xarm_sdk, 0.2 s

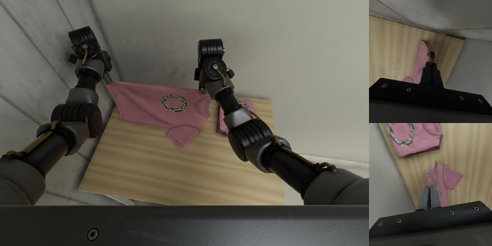R 636 -85 261, 9 -1 -100, -99 14 -9, 4. L 697 340 260, 9 -1 -100, 99 -14 9, 4. Base. Head 0 58. Camera 119 0 826, 53 0 -85, 0 -100 0
right.set_servo_cartesian([635.8, -85.2, 260.9, -174.9, 0.1, -98.3])
right.set_gripper_position(30)
left.set_servo_cartesian([697.3, 340.4, 260.4, 174.9, 0.0, 81.6])
left.set_gripper_position(27)
base.move(0.0, 0.0, 0.0)
head.move(0.0, 58.0)

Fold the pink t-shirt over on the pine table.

right.set_servo_cartesian([637.6, -87.0, 272.6, -172.7, 0.2, -98.3])
right.set_gripper_position(0)
left.set_servo_cartesian([700.1, 337.5, 272.5, 172.7, 0.0, 81.6])
left.set_gripper_position(4)
base.move(0.2, 0.0, 0.0)
